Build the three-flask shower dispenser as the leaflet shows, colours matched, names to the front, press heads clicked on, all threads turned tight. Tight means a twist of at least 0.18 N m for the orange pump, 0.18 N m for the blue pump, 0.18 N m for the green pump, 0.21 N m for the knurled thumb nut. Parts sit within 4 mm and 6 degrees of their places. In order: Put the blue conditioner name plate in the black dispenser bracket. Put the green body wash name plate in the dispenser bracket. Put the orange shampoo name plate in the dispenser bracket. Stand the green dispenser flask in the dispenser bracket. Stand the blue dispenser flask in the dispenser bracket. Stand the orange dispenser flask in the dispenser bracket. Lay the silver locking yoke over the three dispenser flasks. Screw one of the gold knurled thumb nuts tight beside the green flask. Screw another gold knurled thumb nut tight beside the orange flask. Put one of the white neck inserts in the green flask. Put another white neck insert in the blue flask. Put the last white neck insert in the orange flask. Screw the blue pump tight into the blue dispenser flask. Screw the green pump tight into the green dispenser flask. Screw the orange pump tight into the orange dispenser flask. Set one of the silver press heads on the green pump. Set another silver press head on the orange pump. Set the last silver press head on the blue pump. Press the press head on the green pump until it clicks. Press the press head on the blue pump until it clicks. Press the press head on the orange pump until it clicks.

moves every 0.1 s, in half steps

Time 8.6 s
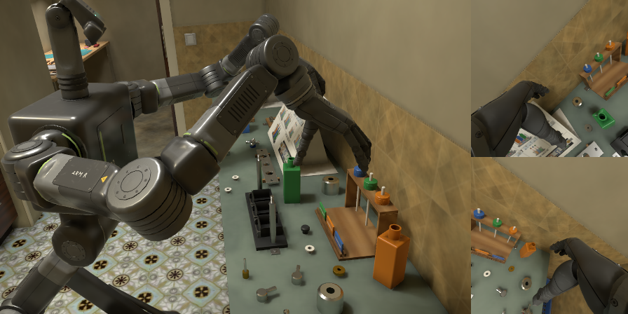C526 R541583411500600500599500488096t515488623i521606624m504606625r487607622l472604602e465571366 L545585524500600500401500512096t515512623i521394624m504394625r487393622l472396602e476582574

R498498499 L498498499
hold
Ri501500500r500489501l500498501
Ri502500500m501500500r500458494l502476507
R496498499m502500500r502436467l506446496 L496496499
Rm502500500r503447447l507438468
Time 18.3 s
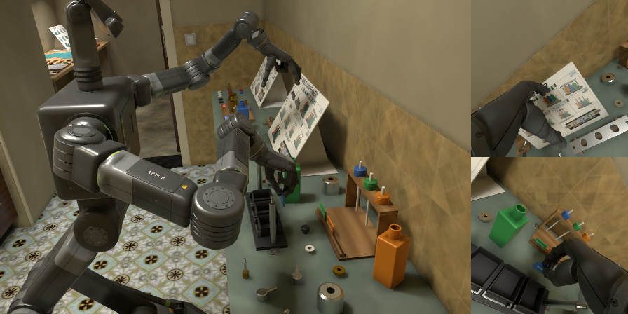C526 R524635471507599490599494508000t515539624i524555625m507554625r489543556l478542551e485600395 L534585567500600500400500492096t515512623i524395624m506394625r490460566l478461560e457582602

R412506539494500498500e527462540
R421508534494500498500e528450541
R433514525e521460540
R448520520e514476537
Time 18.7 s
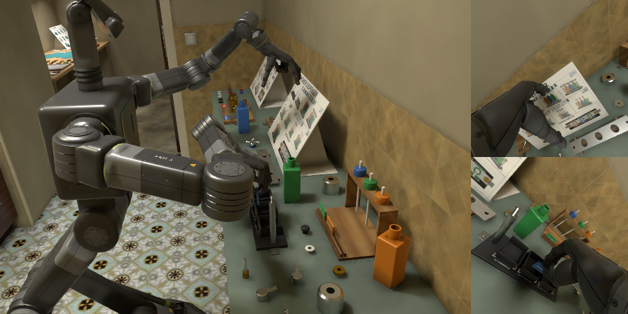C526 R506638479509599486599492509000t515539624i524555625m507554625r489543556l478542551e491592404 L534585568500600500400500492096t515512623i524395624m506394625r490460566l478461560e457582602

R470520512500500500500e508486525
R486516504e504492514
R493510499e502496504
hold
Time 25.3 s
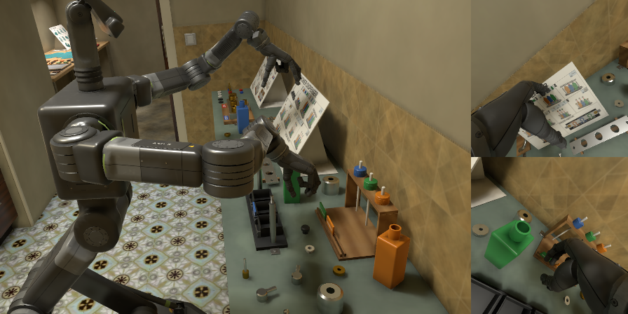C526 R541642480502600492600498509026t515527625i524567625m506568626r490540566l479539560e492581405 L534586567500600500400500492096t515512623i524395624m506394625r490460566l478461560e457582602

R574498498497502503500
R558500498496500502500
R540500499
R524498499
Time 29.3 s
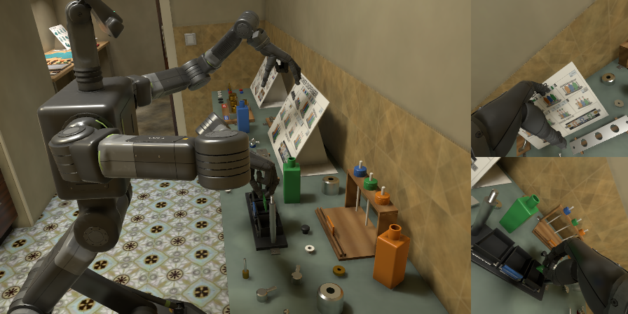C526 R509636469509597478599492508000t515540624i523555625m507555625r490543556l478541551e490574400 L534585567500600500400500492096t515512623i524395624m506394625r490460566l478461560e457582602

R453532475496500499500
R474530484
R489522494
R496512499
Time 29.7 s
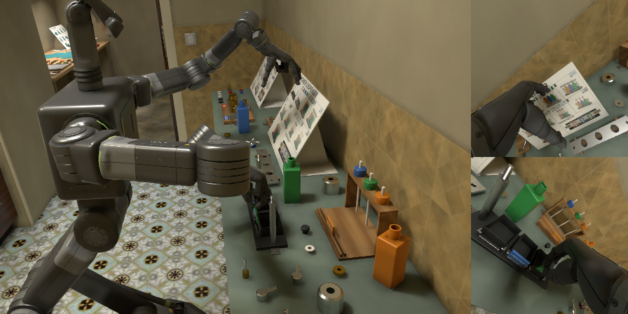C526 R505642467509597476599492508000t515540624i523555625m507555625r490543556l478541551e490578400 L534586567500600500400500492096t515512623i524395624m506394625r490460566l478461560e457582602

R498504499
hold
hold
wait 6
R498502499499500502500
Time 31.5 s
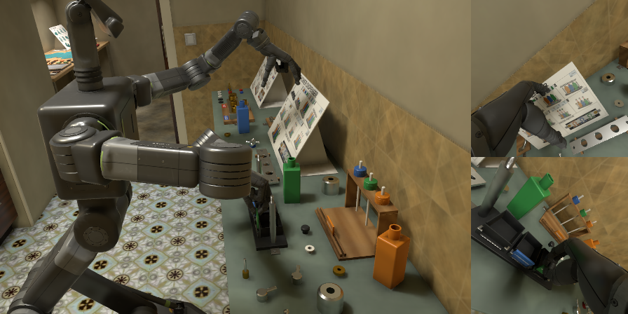C526 R506646467506597475600495506000t515540624i523555625m507555625r490543556l478541551e491580402 L534585567500600500400500492096t515512623i524395624m506394625r490460566l478461560e457582602

R496504502500488500500
R499504502
R498504499504498501500
R498506496510498500500
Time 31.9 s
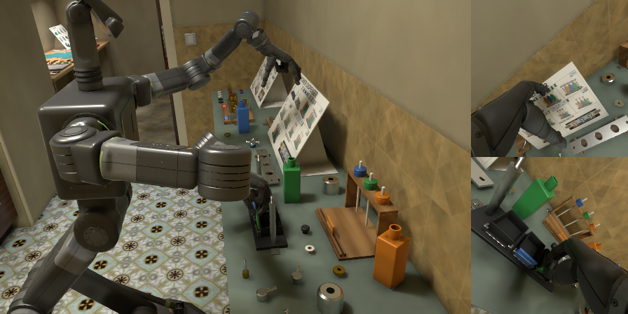C526 R506648467507597477599495512000t515540624i524555625m507554625r490543556l478541551e491580400 L534586567500600500400500492096t515512623i524395624m506394625r490460566l478461560e457582602

R498506490514500501500
R496506489517502501500
R498504490516502500500
R499502492513502500500
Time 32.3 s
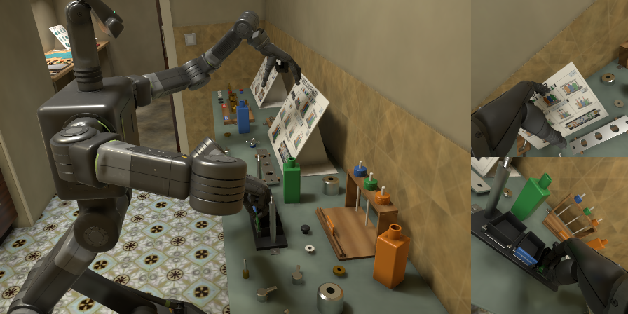C526 R506649466507599487599495511000t515540624i523555625m507554625r490543556l478541551e488582394 L534585567500600500400500492096t515512623i524395624m506394625r490460566l478461560e457582602

R499500494
hold
hold
Rt501509497i500496499m499495498
Rt500502500i500499500m500499500
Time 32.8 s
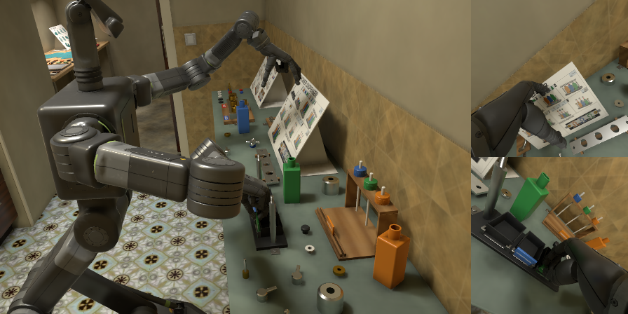C526 R506649466507599490599495510000t515540624i524555625m506555625r490543556l478541551e487583392 L534585567500600500400500492096t515512623i524395624m506394625r490460566l478461560e457582602

Rt500499500i500501500m500501500
Rt500499500i499502500m500501500
Rt500498499i500502499m500502499
Rt500498500i500503500m500503500
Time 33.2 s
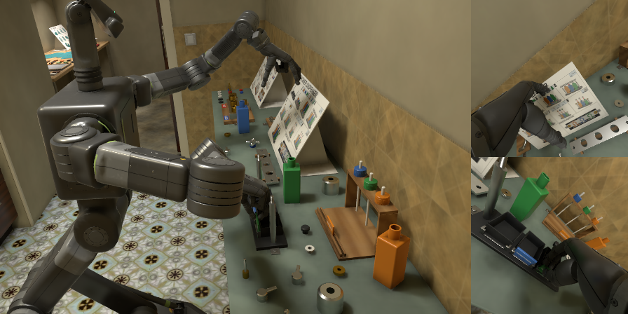C526 R506649466507599490599495510004t515538624i523557625m507557625r490543556l478541551e487583392 L534585567500600500400500492096t515512623i524395624m506394625r490460566l478461560e457582602

Rt500495500i500505500m500505500r500499502l500499501
Ri500503500r501497503l501498505
Rt500496500i500502500r500498506l500499504
Rr500499504l501498504
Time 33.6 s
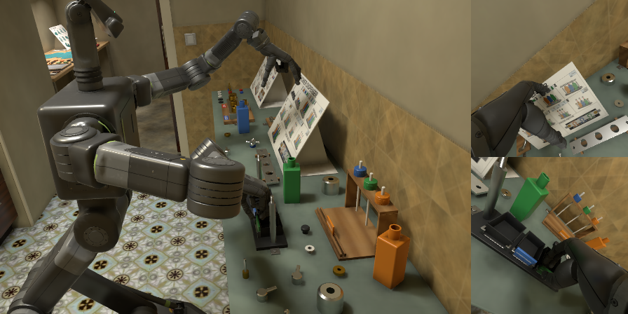C526 R506649466507599490599495510013t515533624i524561625m507561625r490540560l478540555e487583392 L534585567500600500400500492096t515512623i524395624m506394625r490460566l478461560e457582602

Rl501499505
Rr500500502
Rr500500502l500501503
Rr500500502l500500501
Rr500500502l500500501
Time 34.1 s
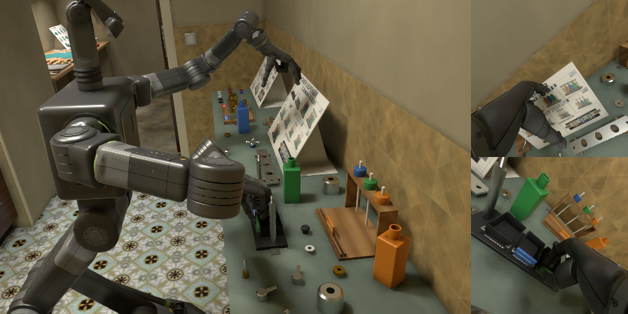C526 R506649466507599490599495510014t515532624i524561625m507561625r490541563l478539559e487583392 L534585567500600500400500492096t515512623i524395624m506394625r490460566l478461560e457582602

R498494499t500496500i500504500m500504500r500500502
R498476499t500494500i500506500m500506500r500500502
R500454497502500501500
R503434497
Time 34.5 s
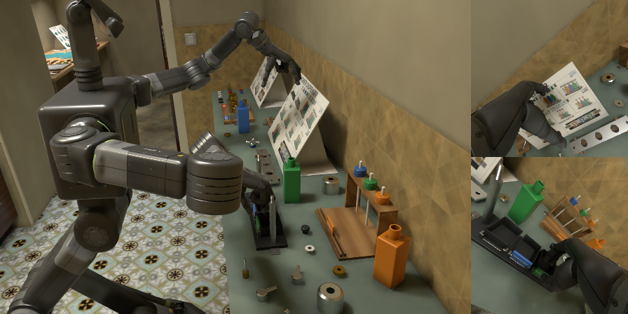C526 R506643466506599490599495510024t515527624i524567625m507567625r490540565l478539560e486580391 L534585567500600500400500492096t515512623i524395624m506394625r490460566l478461560e457582602

R514422496503502503500
R540420492505502504500
R567438487506500502500
R589474485506500502500
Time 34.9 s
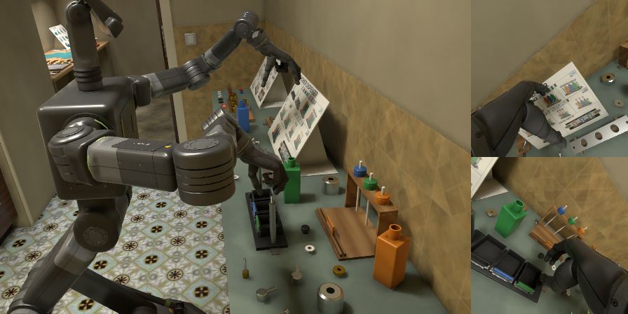C526 R517629464504600494599497510025t515527624i524567625m507567626r490540566l478539560e483572386 L534585567500600500400500492096t515512623i524395624m506394625r490460566l478461560e457582602

R600508481506502502500
R602530482506502502500
R599538483506500502500
R592538485506500502500
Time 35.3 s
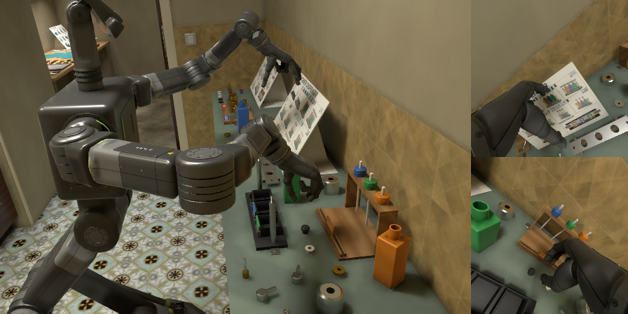C526 R539635461501600498600499509025t515527624i524567625m507567626r490540566l478539560e483576386 L535586567500600500400500492096t515512623i524395624m506394625r490460566l478461560e457582602

R584536486
R567530487503500500500
R553526489503500500500e510510519
R536516493
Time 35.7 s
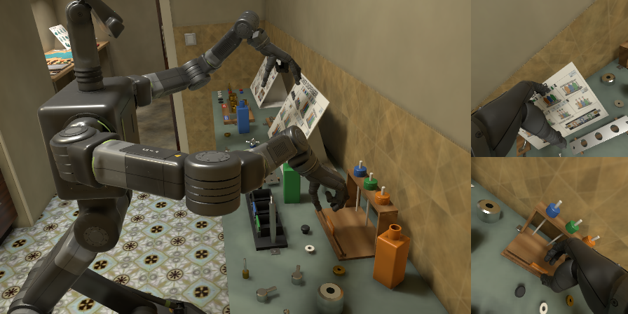C526 R552641459500600500600500508025t515527624i524567625m507567626r490540566l478539560e486579390 L534585567500600500400500492096t515512623i524395624m506394625r490460566l478461560e457582602

R521508496
R507504498
hold
hold
hold
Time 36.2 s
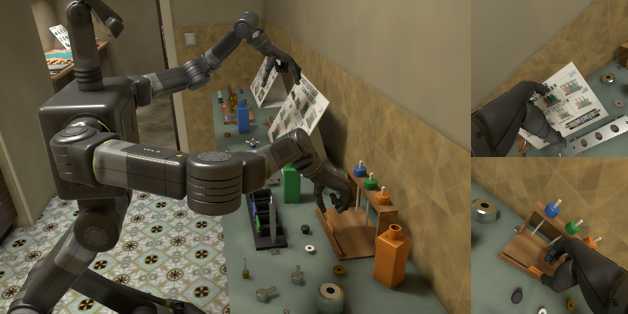C526 R555642458500600500600500508025t515527624i524567625m507567626r490540566l478539560e486580391 L534585567500600500400500492096t515512623i524395624m506394625r490460566l478461560e457582602

hold
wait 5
R499524502t500504500i500498500m500496500
R500550503t500505500i500496500m500494500
R499550502t500505500
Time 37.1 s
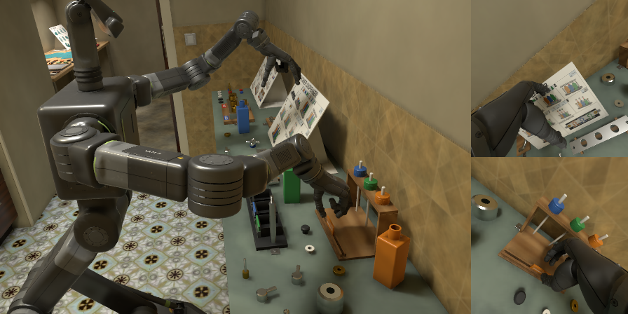C526 R555646459500600500600500508023t515528624i524566625m507565626r490540566l478539560e487583392 L534585567500600500400500492096t515512623i524395624m506394625r490460566l478461560e457582602

R498532499t500504500i500496500m500494499
R498512499t500504500i500496500m500494499
Rt500504500i500496500m500495500
Rt500504500i500496500m500496500
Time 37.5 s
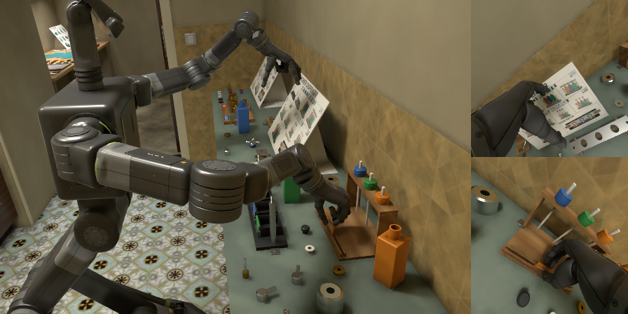C526 R555652459500600500600500508011t515534624i524561625m507558625r490540566l478539560e487585392 L534585567500600500400500492096t515512623i524395624m506394625r490460566l478461560e457582602

Rt500504500i500496500m500496500
R498498499t500504500i500496500m500495500
Rt500504500i500496500m500495500
Rt500499500i500496500m500501500
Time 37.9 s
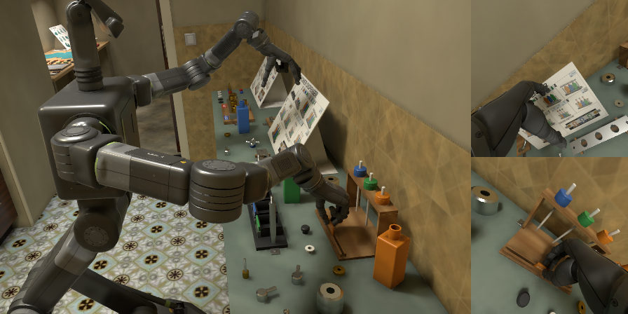C526 R555652459500600500600500508003t515537625i524556625m507554626r490540566l478539560e487585392 L534585567500600500400500492096t515512623i524395624m506394625r490460566l478461560e457582602

Ri500495500
Rt500503499i500498500m499498499
Rt500509497i499499499m499494498l501500499
Rt501515495i499497498m499492497r500500497l501500497
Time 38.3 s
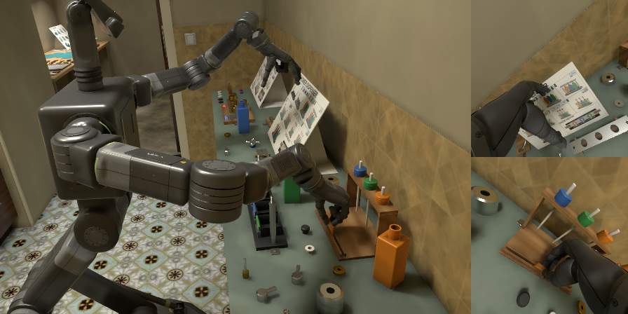C526 R555652459500600500600500508002t515537625i524554626m506553625r490540566l479539560e487585392 L534585567500600500400500492096t515512623i524395624m506394625r490460566l478461560e457582602

Rt502517494i498495497m499492496
Rt502515495r500500497
Ri499494498m500491496r500500497l501501497
hold
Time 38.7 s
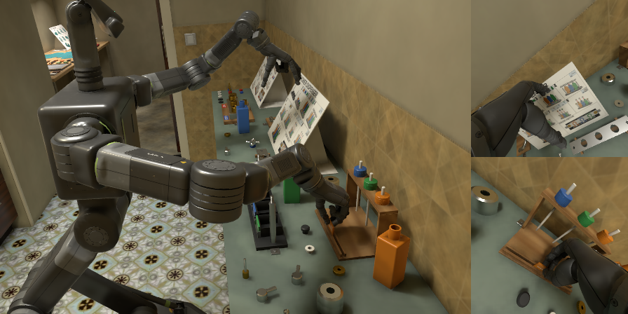C526 R555652459500600500600500508000t515539624i523554625m506553626r490540562l479539556e487585392 L534585567500600500400500492096t515512623i524395624m506394625r490460566l478461560e457582602

Rr500500497
Rr500501497l500500498
R497494500 L496498502t500497501i500506501m500503500
R497480500r500501497l500500498 L490504515t500492501i500511501m500508500
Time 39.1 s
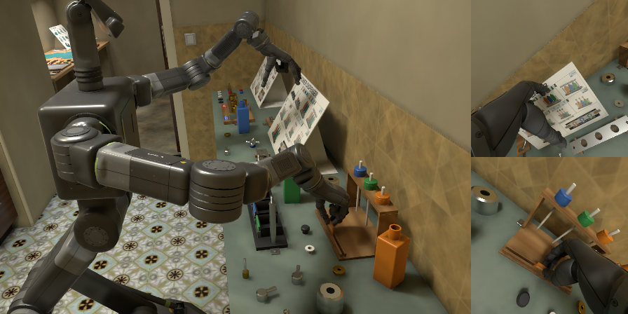C526 R555652459500600500600500508000t515539624i524554625m507553626r490541559l479540553e487585392 L534585567500600500400500492096t515512623i524396625m506394625r490460566l478461560e457582603

R493460502 L485512531t500488501i500514501m500512500
R480446512 L476522548t500489501i500505500m500512500
R465442523496500499500t501514495r500501499l500501499 L469528563t500495500i500504500m500505500
R443448541494500498500 L465534577t500498500i500499500m501500500
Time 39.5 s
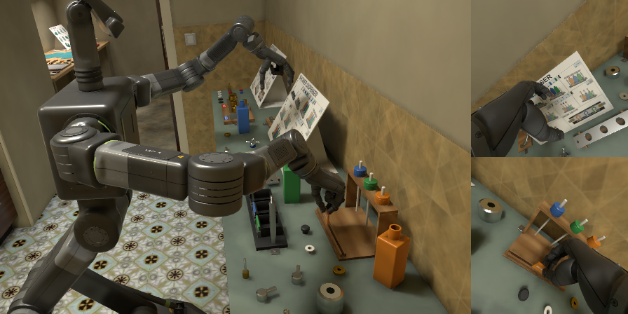C526 R551642461501600499600499509000t516539624i524554625m507553626r490542557l479540552e487580392 L530590577500600500400500492077t515500625i524407626m506407625r490460566l478461560e449585608

R425460555495502496500 L463538586500502500500t500485500i499508500m500506499r500500498l501500499
R415474560494502495500 L462538588t500498500i500501500m500503500r500499500l501500500
R414480561493500496500r499501499l500501499 L462540588t500487500i500506500m500507500r500500499l501500499
R414486561494500498500 L462538588t500505500i500498500m500499501r500500501l500500501
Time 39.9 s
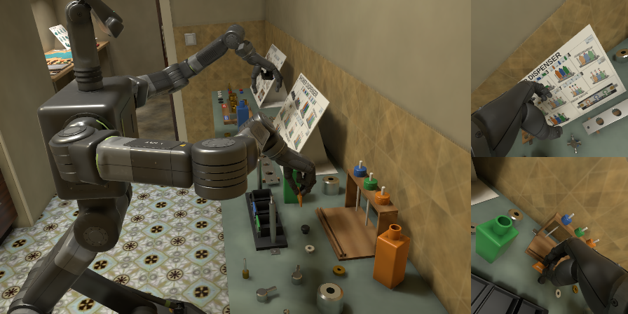C526 R534636474504600494600496508000t516539624i524554625m507553626r490542556l478541551e489576398 L522599597500600500400500493066t515492625i524411626m506411625r490460566l479461559e432587616

R414486561494500498500 L461538586500502500500m500499500
R413488563493500496500 L461538586
R414492561493500496500 L462540588
R416500558494500498500 L461540589
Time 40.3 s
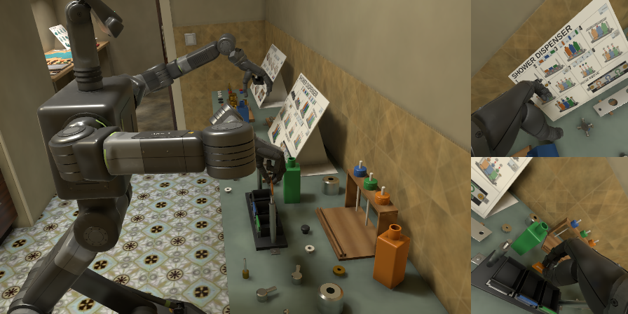C526 R516634488507599489600494508000t516539624i524554625m507553626r490543556l478542551e494574412 L515608616500600500400500494071t515496625i523410626m506410625r490460566l479461560e417586620

R424510552494500498500 L459538588
R442522540 L461538586501502498500
R460532527498500499500 L462538585
R480530512 L466536580
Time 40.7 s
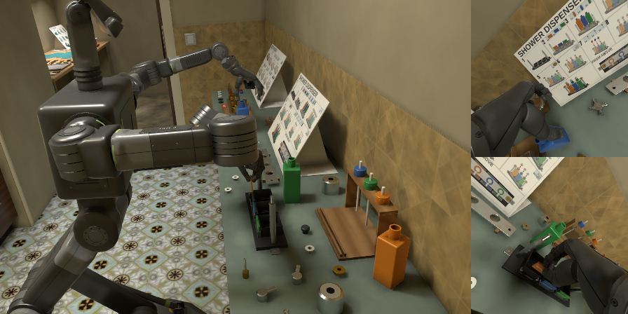C526 R503638497509599486599492508000t516539624i524554625m507553626r490543556l478542551e495577426 L506617636500600500400500495071t515496625i523410626m506410625r490460566l479461560e407582622

R490524502 L467534576
L472528563
R498502499 L477520551
Rm498491495 L483514533
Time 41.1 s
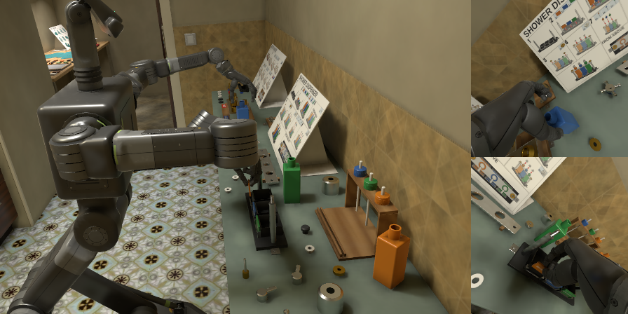C526 R502641498509599486599492508000t516539624i524554625m507553626r490543556l478542551e495579428 L501624651500600500400500495071t515496625i523410626m506410625r490460566l479461560e405581622

L489508520
L494502508
hold
hold
hold
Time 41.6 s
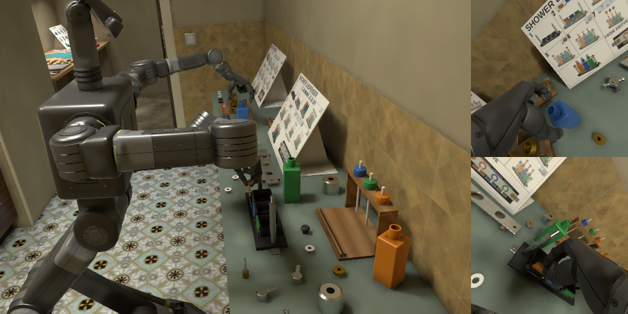C526 R502641498508599486599493508000t516538624i524554625m506552625r490543556l478542551e495579428 L499626654500600500400500495071t515496625i523410626m506410625r490460566l479461560e405581622

hold
L500496497
L498494496
Rt500513495
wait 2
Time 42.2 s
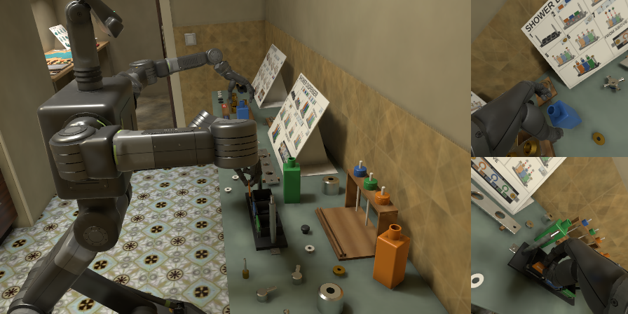C526 R502641498508599486599493508000t515538624i524554625m506552625r490543556l478542551e495579428 L499625654500600500400500495071t515496625i523410626m506410625r490460566l479461560e405581622

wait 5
R500500497
R501504498497496500500
R503508497497492500500
R503508497499492502500
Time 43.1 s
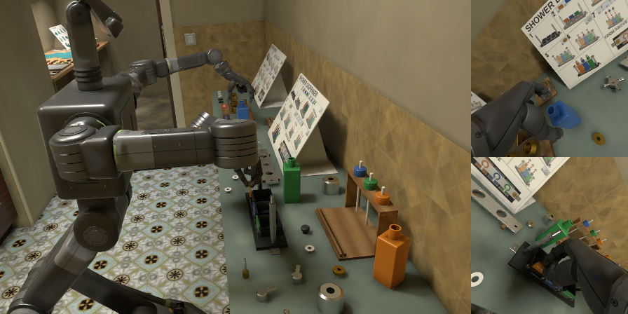C526 R503642498509599485599493510000t515538624i524554625m506552625r490543556l478542551e495579428 L499625654500600500400500495071t515496625i523410626m506410625r490460566l479461560e405581622

R504508498500500500500
R506508499500508500500
R503508500500504500500
R500508500500496500500
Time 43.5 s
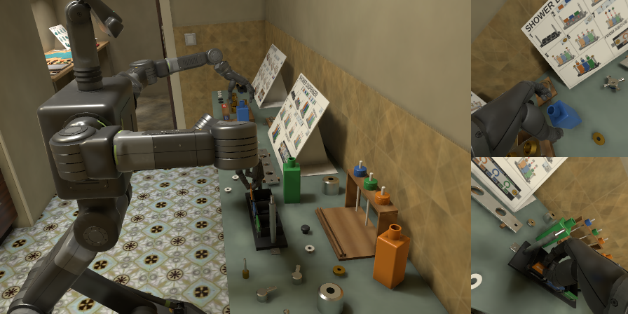C526 R504644498508598485599494509000t515538624i524554625m506552625r490543556l478542551e495580428 L499625653500600500400500495071t515496625i523410626m506410625r490460566l479461560e405581622

R500506500501490498500
R500506500501486498500
R500504500500490500500
R499504502502496501500
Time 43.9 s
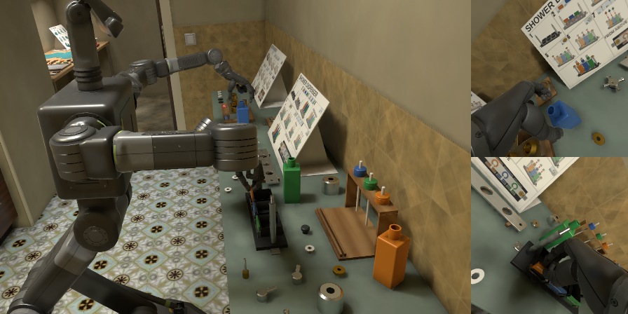C526 R504646498510598485598493517000t515538624i524554625m506552625r490543556l478542551e495580427 L499625653500600500400500495071t515496625i523410626m506410625r490460566l479461560e405581622

R498506499507498501500
R499508494512500502500
R499506489514502501500
R499506489516502500500
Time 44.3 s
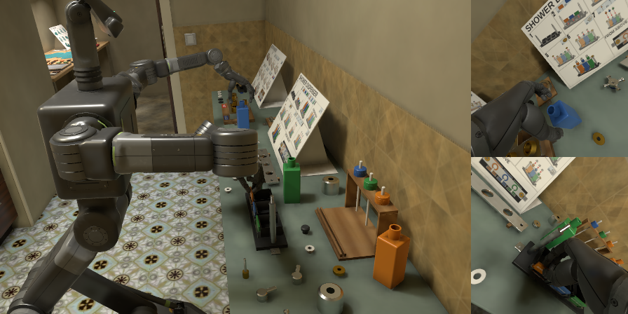C526 R504648498509599492598493517000t515538624i524554625m506552625r490543556l478542551e495582423 L499625654500600500400500495071t515496625i523410626m506410625r490460566l479461560e405581622

R498506490514502501500
R496504492512502502500t500513496i498494497
R499500494
hold
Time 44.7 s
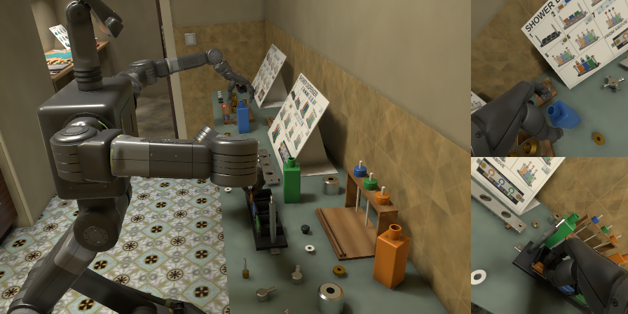C526 R504649497508600500599492515000t515538624i523554625m506552625r490543556l478542551e495584418 L499625653500600500400500495071t515496625i523410626m506410625r490460566l479461560e405581622

hold
Rt500510497i499495498m500493496
Rt500503499i500498499m500498499
Rt500499500i500501500m500501500
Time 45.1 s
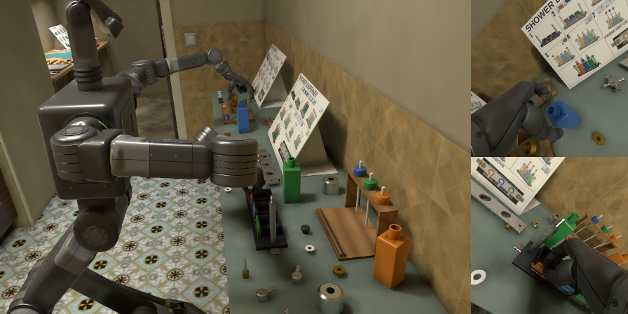C526 R504649497508600500599492515000t515538624i523554625m506552625r490543556l478542551e495584418 L499625654500600500400500495071t515496625i523410626m506410625r490460566l479461560e405581622

Rt500499500
Rt500498500i500502500m500502500
Rt500498500i500503500m500502500
Rt500495500i500505500m500507500r500499501l500499501
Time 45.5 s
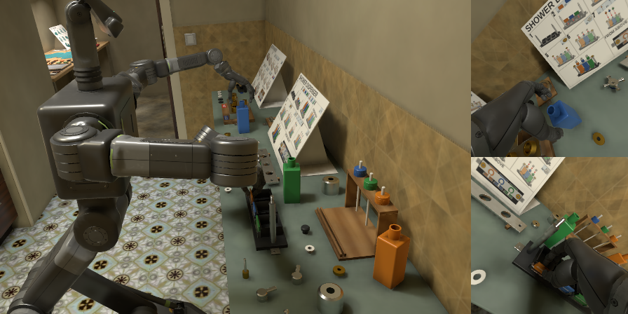C526 R504649497508600500599492515005t515535625i523556625m506554625r490543556l478542551e495584418 L499625653500600500400500495071t515496625i523410626m506410625r490460566l479461560e405581622

Rt500497500r500499502
Ri500503501m500505500r500498506l501498505
Ri500502501r500499504l501499504
Rl501498504
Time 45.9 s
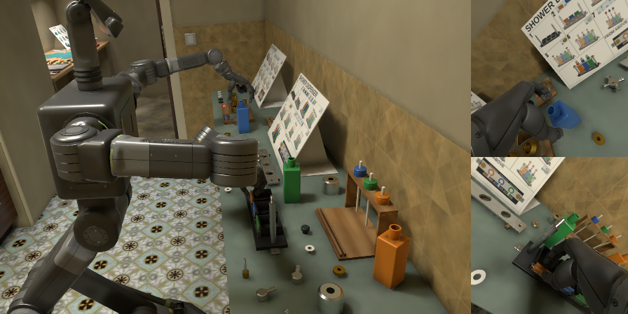C526 R504649497508600500599492515013t515532625i523561626m506561625r490541560l478540555e495584418 L499625654500600500400500495071t515496625i523410626m506410625r490460566l479461560e405581622

Rr500498503l501499505
Rr500498503
Rr500499503
Rr500500502
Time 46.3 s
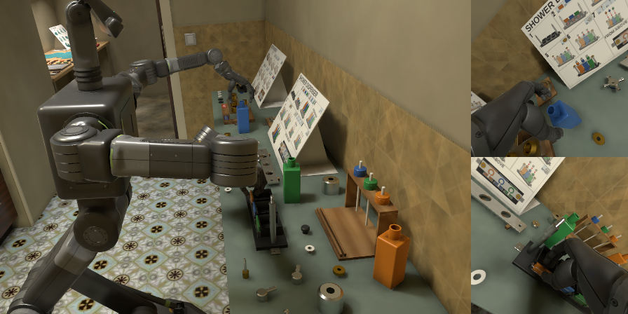C526 R504649497508600500599492515014t515532625i523561626m506561625r490539564l479539559e495584418 L499625654500600500400500495071t515496625i523410626m506410625r490460566l479461560e405581622

R498496499t500498500i500502500m500502500
R498482499t500493500i500508500m500508500r500501502
R501462498t500487500i500513500m500513500
R506444499500504500500t500483500i500517500m500517500
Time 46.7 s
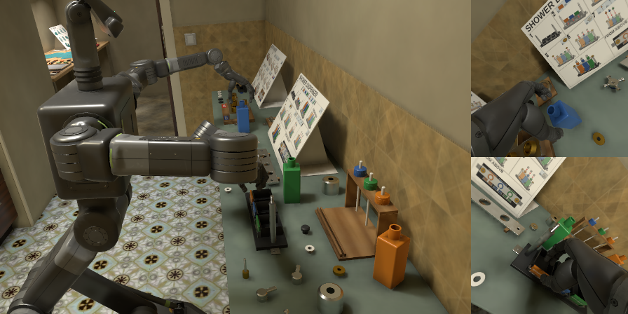C526 R504644497508600500599492515032t515524625i523570626m506570625r490540566l479539560e495582418 L499625654500600500400500495071t515496625i523410626m506410625r490460566l479461560e405581622

R510432500500506503500t500482500i500518500m500518500
R523420503499508504500t500482500i500517500m500517500
R539416506499512504500
R552420512502512504500
